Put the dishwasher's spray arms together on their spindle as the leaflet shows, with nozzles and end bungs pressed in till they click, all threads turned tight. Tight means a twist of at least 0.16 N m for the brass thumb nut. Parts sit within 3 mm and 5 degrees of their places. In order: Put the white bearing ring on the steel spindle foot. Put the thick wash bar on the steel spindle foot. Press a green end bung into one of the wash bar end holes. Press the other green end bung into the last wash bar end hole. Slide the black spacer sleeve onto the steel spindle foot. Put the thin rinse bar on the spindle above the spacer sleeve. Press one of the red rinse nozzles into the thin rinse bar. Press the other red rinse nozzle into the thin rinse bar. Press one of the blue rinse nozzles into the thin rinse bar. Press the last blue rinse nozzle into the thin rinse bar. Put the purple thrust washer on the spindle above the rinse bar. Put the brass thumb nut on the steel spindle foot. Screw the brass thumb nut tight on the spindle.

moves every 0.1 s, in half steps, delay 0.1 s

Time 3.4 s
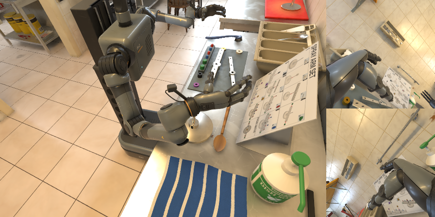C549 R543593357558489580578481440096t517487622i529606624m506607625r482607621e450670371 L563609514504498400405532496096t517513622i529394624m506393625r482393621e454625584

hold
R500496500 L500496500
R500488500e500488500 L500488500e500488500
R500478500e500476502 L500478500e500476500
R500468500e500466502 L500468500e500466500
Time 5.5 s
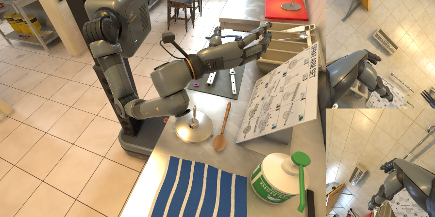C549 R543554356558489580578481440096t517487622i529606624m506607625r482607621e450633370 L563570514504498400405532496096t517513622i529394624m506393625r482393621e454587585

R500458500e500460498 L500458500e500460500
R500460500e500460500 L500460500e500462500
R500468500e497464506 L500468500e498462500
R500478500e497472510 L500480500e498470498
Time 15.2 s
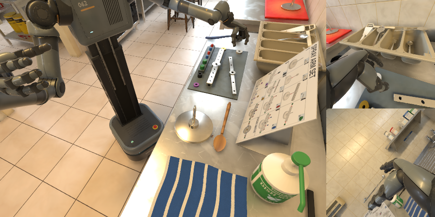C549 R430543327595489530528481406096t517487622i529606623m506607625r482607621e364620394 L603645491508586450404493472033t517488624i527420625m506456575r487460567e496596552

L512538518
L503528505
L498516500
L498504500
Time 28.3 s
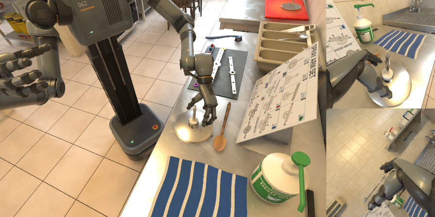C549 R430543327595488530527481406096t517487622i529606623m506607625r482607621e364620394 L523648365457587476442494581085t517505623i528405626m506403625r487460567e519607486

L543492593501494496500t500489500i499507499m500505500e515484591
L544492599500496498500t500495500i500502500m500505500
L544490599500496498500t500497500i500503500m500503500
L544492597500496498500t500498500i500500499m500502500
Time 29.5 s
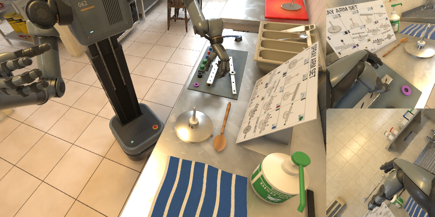C549 R430543327595488530528481406096t517487622i529606623m506607625r482607621e364620394 L552644430465589472433498575061t517492624i527414625m506414625r487460567e519578541

L540500601500498498500
L538504599501498496500
L533512590501496496500
L525524574502496498500
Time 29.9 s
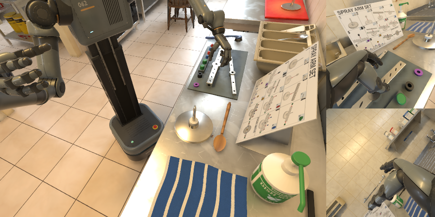C549 R430543327595488530528481406096t517487622i529606623m506607625r482607621e364620394 L560644451469590470431500573061t517492624i527414625m506414625r487460567e514565551

L517532549
L509534522500498500500
L501524504
L500510500
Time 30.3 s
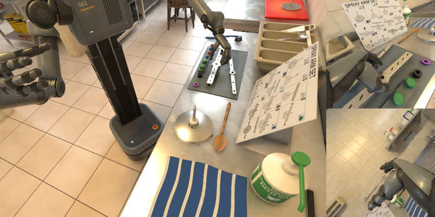C549 R430543327595489530528481406096t517487622i529606623m506607625r482607621e364620394 L564651460469590470430500571061t517492624i527414625m506414625r487460567e510568554

hold
hold
L500500500
hold
hold
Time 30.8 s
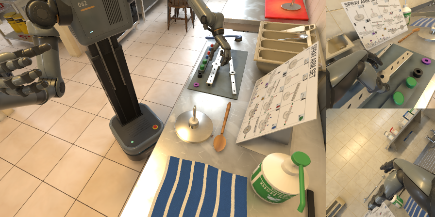C549 R430543327595489530527481406096t517487622i529606623m506607625r482607621e364620394 L564651460470590470430500571061t517492624i527414625m506414625r487460567e510569554

hold
hold
L500514500
L500526500
L502528500
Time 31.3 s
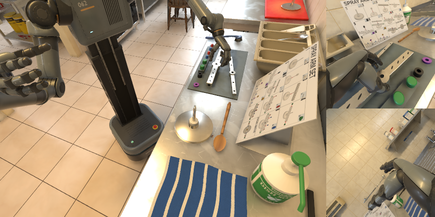C549 R430543327595488530527481406096t517487622i529606623m506607625r482607621e364620394 L563653460469590470430500571061t517492624i527414625m506414625r487460567e510569554

L502524500
hold
L500504502
hold
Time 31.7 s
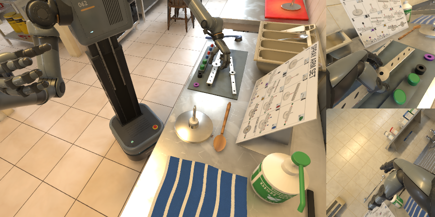C549 R431543327595489530528481406096t517487622i529606623m506607625r482607621e364620394 L564657460469590470430500571061t517492624i527414625m506414625r487460567e510573553

Lt500496500i500505500m500505500
hold
Lt500496500i500505500m500505500
Lt500496500i500505500m500505500
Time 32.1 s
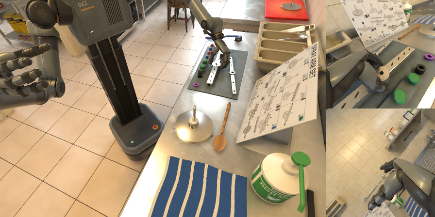C549 R430543327595489530528481406096t517487622i529606623m506607625r482607621e364620394 L564657460470590470430500571055t517490624i527418625m506418625r487460567e510573553

Li500505500m500505500
Lt500496500i500505500m500505500
Lt500496500i500505500m500505500
Lt500496500i500505500m500505500
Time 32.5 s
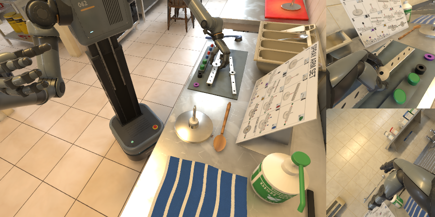C549 R430543327595488530528481406096t517487622i529606623m506607625r482607621e364620394 L564657460470590470430500571044t517485624i526424625m506424625r487460567e510573553

Lt500499500i500501500m500501500
Lt501487498i500505499m500505498r500500498
Lt502475494i499511497m500511496r500500497
Lt503467491i499515497m500515495r500500497
Lr500500497
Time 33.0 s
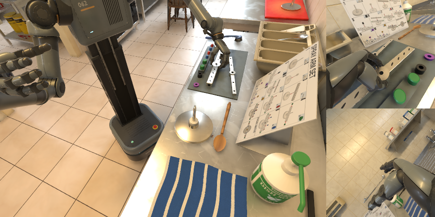C549 R430543327595488530527481406096t517487622i529606623m506607625r482607621e364620394 L564657460470590470430500571040t517482623i526426624m506426624r487460565e510573553

Lt503468491i499517496m500517495r500500497
Lr500500497
Lr500500497
hold
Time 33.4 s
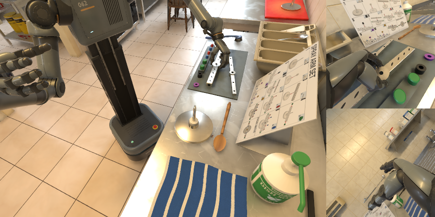C549 R430543327595489530528481406096t517487622i529606623m506607625r482607621e364620394 L564657460470590470430500571039t517482624i526427624m506426624r487460561e510573553

Lr500499497
hold
L500498502
Lr500499499
hold
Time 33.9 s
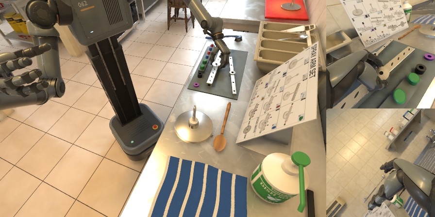C549 R430543327595489530527481406096t517487622i529606623m506607625r482607621e364620394 L564657460470590470430500571039t517482624i526427624m506426625r487459558e510573553

hold
L500476500
L499452496500502500500
L492436483500512500500e508466499
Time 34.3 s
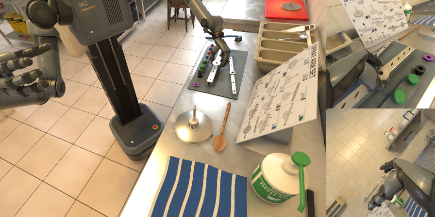C549 R431543327595489530528481406096t517487622i529606623m506607625r482607621e364620394 L564654460470590470430500571039t517482624i526427624m506426625r487458557e510571553

L485428465500520500500e511472496
L475432440500526500500
L466444418500532500500
L461454407500534500500
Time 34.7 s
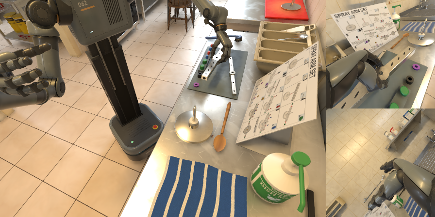C549 R430543327595488530528481406096t517487622i529606623m506607625r482607621e364620394 L559640451465591475442500582039t516482624i526427624m506426625r487458557e512566552

L459460405500534500500
L457464405500534500500
L457466405500534500500
L458466403500534500500
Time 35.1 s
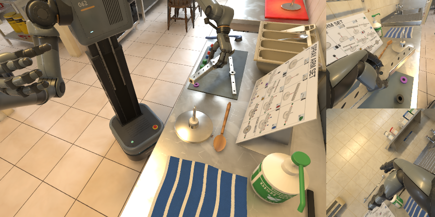C549 R431543327595489530527481406096t517487622i529606623m506607625r482607621e364620394 L550632430460591486466499594039t516482624i526427624m506426625r487458557e522568540

L458466403498534500500
L458468403498532500500
L458468403500532500500
L456466403500534500500
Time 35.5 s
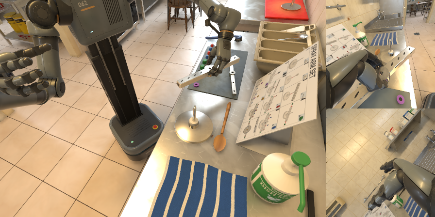C549 R431543327595489530527481406096t517487622i529606623m506607625r482607621e364620394 L541626410458591497491499600039t516482624i526427624m506426625r487458557e530578523

L456466403498534500500
L458468403498532500500
L458468403498532500500
L456470403498532500500
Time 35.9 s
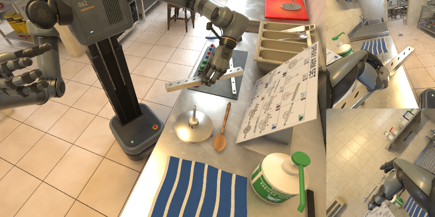C549 R431543327595489530527481406096t517487622i529606623m506607625r482607621e364620394 L531620389459591508517499599039t516482624i526427624m506426625r487458557e534584498

L456472403498532500500
L457476407498530500500
L462484414498528500500
L469500433500524500500
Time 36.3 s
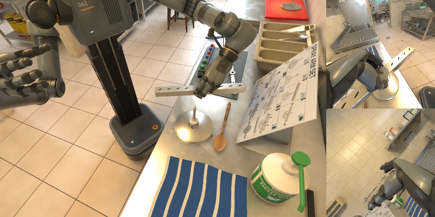C549 R431543327595489530527482406096t517487622i529606623m506607625r482607621e364620394 L522615368461591517540500592039t516482624i526427624m506426625r487458557e530582470

L477514452500520500500
L489522476498512498500
L497522493
L502514502
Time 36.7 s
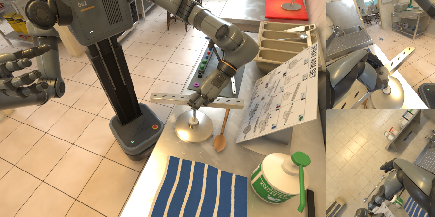C549 R430543326595488530527482406096t517487622i529606623m506607625r482607621e364620394 L518618359464591522552499586039t516482624i526427624m506426625r487458557e522578452

hold
hold
hold
hold
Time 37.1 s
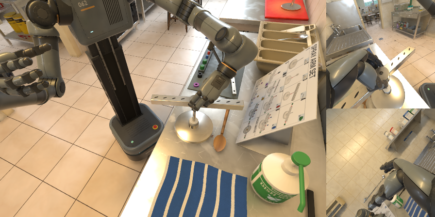C549 R431543327595489530528481406096t517487622i529606623m506607625r482607621e364620394 L519620359465591522551500586039t516482624i526427624m506426625r487458557e522579452

hold
hold
L500508502
L498518502498498498500
L498524502t505467490m500517494r500499499
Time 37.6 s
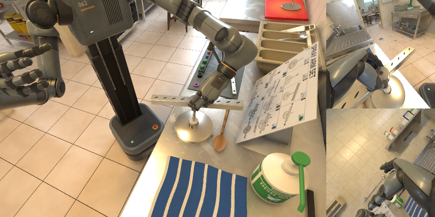C549 R431543327595489530528481406096t517487622i529606623m506607625r482607621e364620394 L519621359465591522551500586039t516482624i526427624m506426625r487458557e522579452

L500528502500498498500
L502536502
L500544500
L498552500e489510492
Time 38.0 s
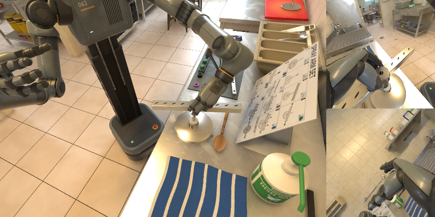C549 R430543327595489530528481406096t517487622i529606623m506607625r482607621e364620394 L519628359466592521550499587039t517482624i526427624m506426625r486457556e521582453

L500558502e489510490
L500556502
L500550500
L500536500
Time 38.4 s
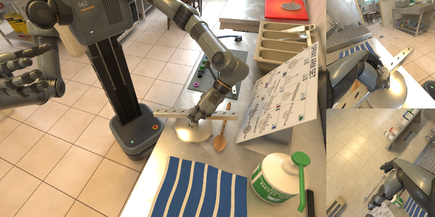C549 R431543327595489530527482406096t517487622i529606623m506607625r482607621e364620394 L518640359465591521550499587039t517482624i526427624m506426625r486457556e518585451

L500522502
L500508502
hold
hold
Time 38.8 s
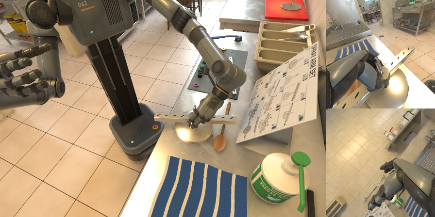C549 R430543327595489530527481406096t517487622i529606623m506607625r482607621e364620394 L519646359465592521550499587039t518482624i526427624m506426624r486457556e516586449

hold
L500502500t501483497i499509499m500509498
Lt500499500i500501500m500501500
Lt500501500i500499500m500499500
Lt500501500i500498500m500498500
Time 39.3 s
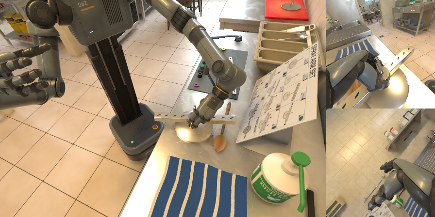C549 R430543327595488530527481406096t517487622i529606623m506607625r482607621e364620394 L519646359466592521550499587041t517483624i526426625m506426625r486457556e516586449

Lt500501500i500498500m500498500
L500500502t500502500i500497500m500497500
Lt500507500i501492500m500492500r500502504
Lt500509500i501490500m500491500r500503506
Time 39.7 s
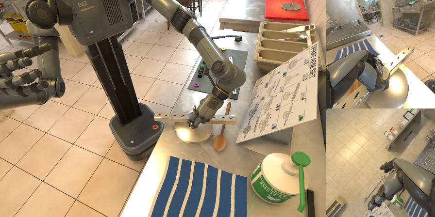C549 R430543327595488530528481406096t517487622i529606623m506607625r482607621e364620394 L519646359466592521550499587046t517485624i526423625m506423625r486457556e516586449

Lt500506500i501493500r500502508
hold
Lr500500504
hold
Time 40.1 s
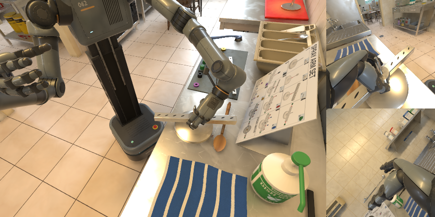C549 R430543327595488530528481406096t517487622i529606623m506607625r482607621e364620394 L519646359466592521550499587062t517493624i527414625m506414625r487460564e516586449

L500488498t500499500r500500502
L503468496
L507444497
L510422497498504498500
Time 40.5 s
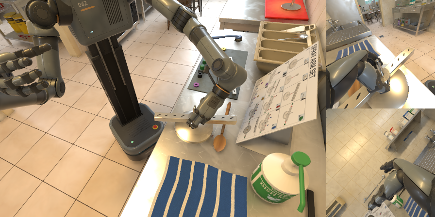C549 R430543327595489530528481406096t517487622i529606623m506607625r482607621e364620394 L519644359466592521550499587062t517493624i527414625m506414625r487460566e516585449

L514408504495508493500
L514402514492512489500e536470528
L515412533490516484500t500495500i499505500m500506500e542474545
L518430557486520482500t500489500i499511500m500511500
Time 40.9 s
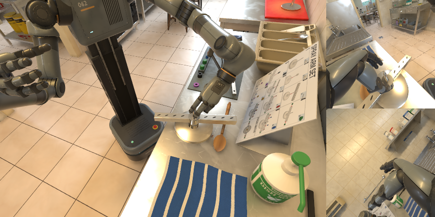C549 R430543327595488530528481406096t517487622i529606623m506607625r482607621e364620394 L522624360472594519555500584062t517493624i527414625m506414625r487460567e523580454

L523458580486522482500t500497500i500501500m500501500
L524480595488520484500t500487498i500506499m500506498r500500498
L524498601488518488500t499498500i500504500m500504500r500500499
L524510601489516490500t500497500r500500501
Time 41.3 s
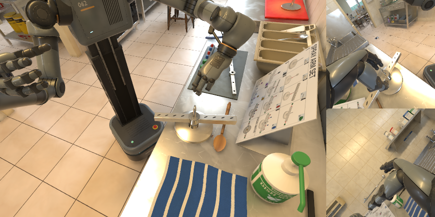C549 R430543327595488530528481406096t517487622i529606623m506607625r482607621e364620394 L527614376488599512566499575047t517484624i527420625m506421624r487460566e532579472

L524516601491514493500t500492499i500505500m500504500r500500499
L522520600493512493500t500499500i500501500m500501500r500500501
L522524600493512493500
L522528600491512493500m500499500r500500501e495484604
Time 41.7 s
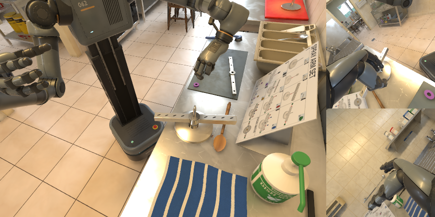C549 R430543327595488530528481406096t517487622i529606623m506607625r482607621e364620394 L532617397496600505574499567034t517477623i526427625m506427624r487460566e535581495

L520528600491510493500e489478601
L520530600493510495500t500501500e484472597
L518532600493512495500
L516532597491512493500
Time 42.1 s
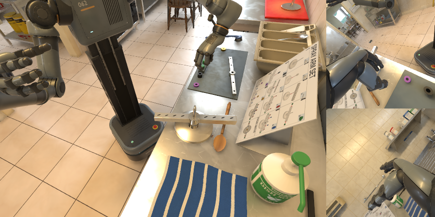C549 R430543327595488530528481406096t517487622i529606623m506607625r482607621e364620394 L536623419502600498579500561038t517481623i526426625m506426624r487460567e533576517

L514534597491512493500
L514538597491512495500
L513542593491514495500
L512548587491512495500
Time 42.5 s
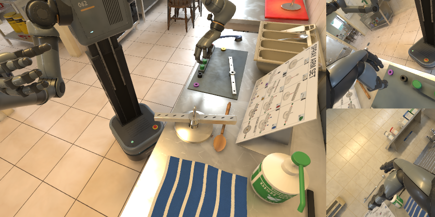C549 R430543327595488530528481406096t517487622i529606623m506607625r482607621e364620394 L540630440507599489584500554039t517481623i526426625m506426624r487460567e526567536

L510554570493510495500
L505556549494508497500
L504550527496506497500
L501540510
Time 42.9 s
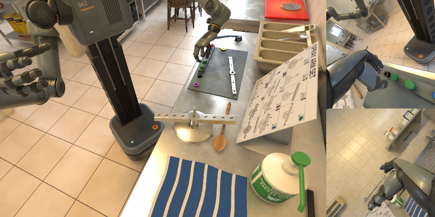C549 R430543327595488530528481406096t517487622i529606623m506607625r482607621e364620394 L542642455510598482588500547039t517481623i526426625m506426624r487460567e519568545

L500524502
hold
hold
hold
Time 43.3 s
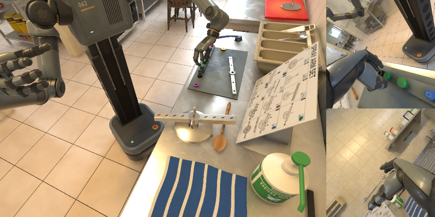C549 R430543327595489530527481406096t517487622i529606623m506607625r482607621e364620394 L542647457510598481589500546039t517481623i526426625m506426624r487460567e518571545

hold
hold
L500514498
L500528498e505510491
L500528498
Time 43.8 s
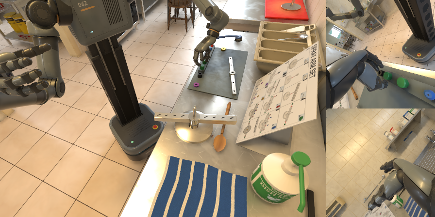C549 R430543327595489530527481406096t517487622i529606623m506607625r482607621e364620394 L542649457510598481589500546039t517481623i526426625m506426624r487460567e518572545

L502522498
L500512498
hold
L500500500
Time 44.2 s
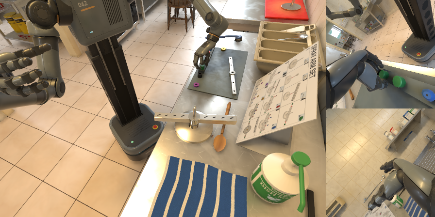C549 R430543327595489530527481406096t517487622i529606623m506607625r482607621e364620394 L542654456510598481589500546039t517481623i526426625m506426624r487460567e519574543

Lt500497500i500503500m500502500
Lt500495500i500505500m500505500
Li500505500
Lt500496500i500505500m500505500
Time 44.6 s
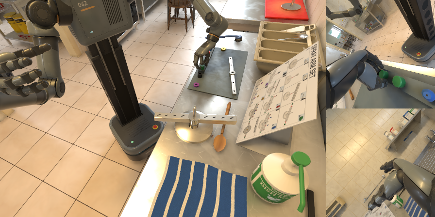C549 R430543327595489530528481406096t517487622i529606623m506607625r482607621e364620394 L542654456510598481589500546032t517477623i526429625m506429624r487460567e519574543

Lt500496500i500505500m500505500
Lt500496500i500505500m500505500
Lt500496500i500505500m500505500
Lt500496500i499505500m500505500
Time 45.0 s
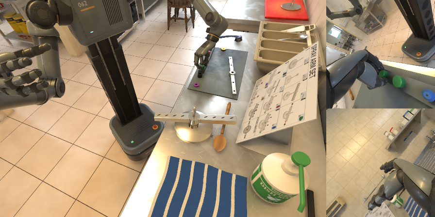C549 R430543327595489530528481406096t517487622i529606623m506607625r482607621e364620394 L542654456510598481589500546022t517473624i525435625m506435624r487460567e519574543

Lt500501500i500500499m500505500
Lm500505500
Lt501492498i500505499m500502499
Lt502479494i499511498m500506497r500500497
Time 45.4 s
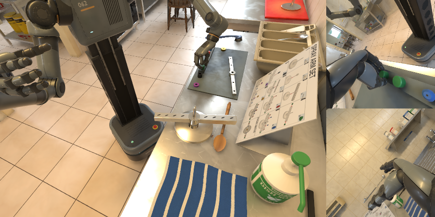C549 R430543327595488530527481406096t517487622i529606623m506607625r482607621e364620394 L542653456510598481589500546020t517475624i525436624m506440625r487460567e519574543

Lt502478493i499511497m500506496
Lt502478493i499512496m500508496r500500497
Lt503477493i499513496m500509496r500500497
L500500500i499514496m500510496r500500497
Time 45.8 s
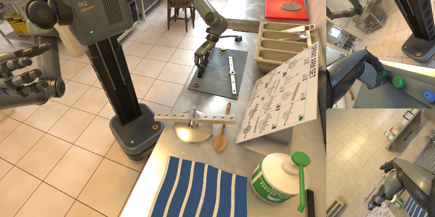C549 R430543327595488530528481406096t517487622i529606623m506607625r482607621e364620394 L542654456510598481589500546016t516471623i525437625m506439624r487460563e519574543

Lt504476492i499514495m500510495r500500497
L500498500i499515495r500500497
L500480500t504475491m500511495
L498458498500500498500r500499497
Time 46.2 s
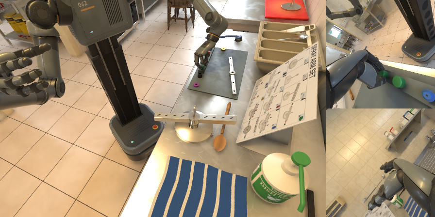C549 R430543327595489530528481406096t517487622i529606623m506607625r482607621e364620394 L542653456510598481589500546016t516471623i525437625m506439624r487460560e519574544

L492448485499500492500t504474491i499516495
L483450465498502484500t505472490i499517494m500512495
L471464437500504476500t505472489m500512494r500499499e519466483
L460482415500502472500t505470488i499518493m500513494
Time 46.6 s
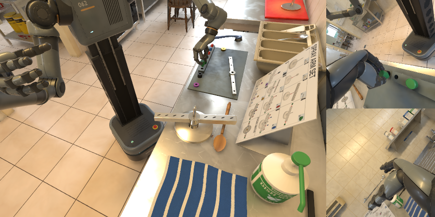C549 R430543327595488530528481406096t517487622i529606623m506607625r482607621e364620394 L540642451519596481589492545016t516471623i525437625m506440624r487459557e519568545

L455498406498502471500r500499499
L453506406496504471500
L449508408496504471500t506470488
L445510409496504469500
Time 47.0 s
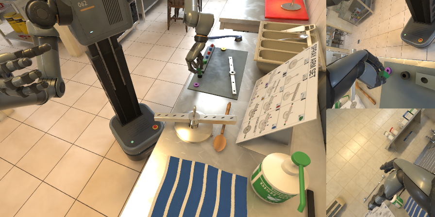C549 R430543327595488530527482406096t517487622i529606623m506607625r482607621e364620394 L531642431538590480586473543015t515470623i525437625m506440624r486457556e526568535

L440512410494504469500
L436514414494502469500
L427514419495502467500e487596413
L420512426495504465500e477590406
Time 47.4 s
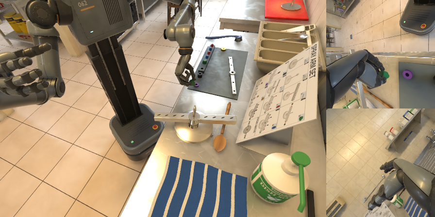C549 R430543327595489530527481406096t517487622i529606623m506607625r482607621e364620394 L518644412557578476579455542015t516470623i525437625m506440624r486457556e528587520

L417508435495504463500e472576405
L413508443495504463500
L411508448495504465500
L410508452495502465500
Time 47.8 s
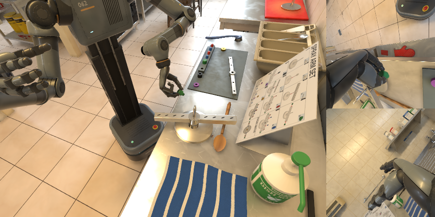C549 R430543327595489530527481406096t517487622i529606623m506607625r482607621e364620394 L501645398576560473565437542015t516470623i525437625m506440624r486457556e522604499

L412510455495502465500
L412510455495504465500
L414510453493504465500
L418510454493502465500
